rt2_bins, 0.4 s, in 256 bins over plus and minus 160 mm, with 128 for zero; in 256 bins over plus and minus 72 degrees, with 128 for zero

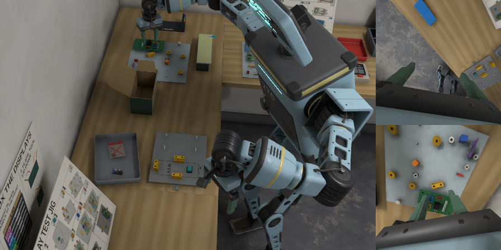R 361 -709 105, -1 -1 -100, 100 4 -1, 50. L 512 361 306, 0 0 -100, 17 -98 0, 110. Base. Camera 958 1077 1430, -30 -64 -71, -93 38 5

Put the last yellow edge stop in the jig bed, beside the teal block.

0 127 128 93 128 128 130 139 128 128 128 128 128 128 0 128 128 128
